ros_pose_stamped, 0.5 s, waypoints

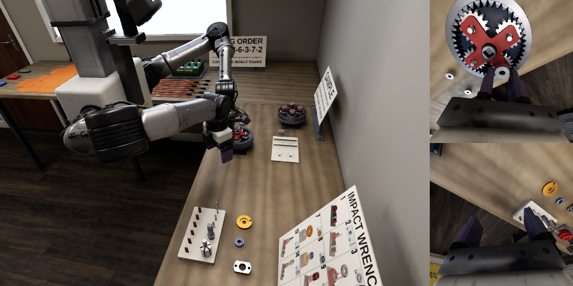R 447 -129 180, 0 1 -100, 71 -70 -1, 79. L 420 141 93, 0 0 -100, -70 -71 0, 28. Base. Camera 622 -770 727, -22 76 -61, 97 22 -8
right_pose: {position: {x: 0.4470, y: -0.1285, z: 0.1805}, orientation: {x: -0.922, y: -0.387, z: 0.001, w: 0.003}}
right_gripper: {position: 0.0794}
left_pose: {position: {x: 0.4197, y: 0.1409, z: 0.0928}, orientation: {x: 0.925, y: -0.380, z: 0.000, w: 0.002}}
left_gripper: {position: 0.0276}
base: {forward: 0.0000, left: 0.0000, turn_left: 0.000}

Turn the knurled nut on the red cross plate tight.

right_pose: {position: {x: 0.4464, y: -0.1293, z: 0.1811}, orientation: {x: -0.922, y: -0.387, z: 0.001, w: 0.003}}
left_pose: {position: {x: 0.4436, y: 0.1258, z: 0.0928}, orientation: {x: 0.924, y: -0.382, z: 0.001, w: 0.001}}
left_gripper: {position: 0.0268}
base: {forward: 0.0002, left: 0.0000, turn_left: 0.000}
